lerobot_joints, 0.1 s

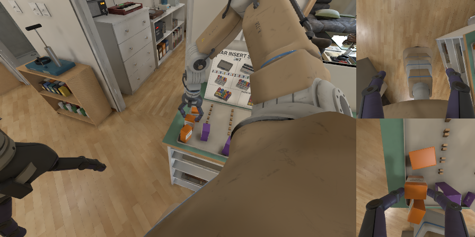R joints -49 133 5 109 -32 10 -61, 326 -462 95, 0 0 -100, -95 -32 0, 43, tips 0 -30 146, 0 30 146. L joints 123 -3 -87 101 -84 32 -73, 283 24 310, 0 0 -100, 0 -100 0, 126, tips 0 75 146, 0 -74 147. Torso joints 502. Base. Head -50 48. Camera 72 -63 609, 43 -51 -75, -77 -64 0
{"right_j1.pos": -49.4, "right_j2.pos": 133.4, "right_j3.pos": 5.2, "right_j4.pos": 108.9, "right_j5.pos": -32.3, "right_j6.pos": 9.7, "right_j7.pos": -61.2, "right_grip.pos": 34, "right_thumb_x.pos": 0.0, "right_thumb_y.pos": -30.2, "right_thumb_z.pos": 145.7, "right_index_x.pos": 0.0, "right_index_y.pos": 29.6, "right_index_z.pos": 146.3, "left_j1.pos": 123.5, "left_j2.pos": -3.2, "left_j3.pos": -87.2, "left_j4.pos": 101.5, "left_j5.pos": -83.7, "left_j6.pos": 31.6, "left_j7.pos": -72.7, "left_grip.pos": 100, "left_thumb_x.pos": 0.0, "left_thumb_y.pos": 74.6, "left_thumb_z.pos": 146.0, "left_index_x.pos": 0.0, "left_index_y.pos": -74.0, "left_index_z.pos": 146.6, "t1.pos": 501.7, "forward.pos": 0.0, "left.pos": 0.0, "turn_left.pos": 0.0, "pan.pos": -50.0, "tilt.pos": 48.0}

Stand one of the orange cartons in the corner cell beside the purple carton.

{"right_j1.pos": -41.8, "right_j2.pos": 133.8, "right_j3.pos": 3.5, "right_j4.pos": 111.6, "right_j5.pos": -35.5, "right_j6.pos": 12.9, "right_j7.pos": -60.9, "right_grip.pos": 23, "right_thumb_x.pos": 0.0, "right_thumb_y.pos": -21.1, "right_thumb_z.pos": 143.6, "right_index_x.pos": 0.0, "right_index_y.pos": 17.1, "right_index_z.pos": 143.6, "left_j1.pos": 123.5, "left_j2.pos": -3.1, "left_j3.pos": -87.1, "left_j4.pos": 101.7, "left_j5.pos": -83.7, "left_j6.pos": 31.6, "left_j7.pos": -72.6, "left_grip.pos": 100, "left_thumb_x.pos": 0.0, "left_thumb_y.pos": 74.6, "left_thumb_z.pos": 146.0, "left_index_x.pos": 0.0, "left_index_y.pos": -74.0, "left_index_z.pos": 146.6, "t1.pos": 501.8, "forward.pos": 0.0, "left.pos": 0.0, "turn_left.pos": 0.0, "pan.pos": -50.0, "tilt.pos": 48.0}
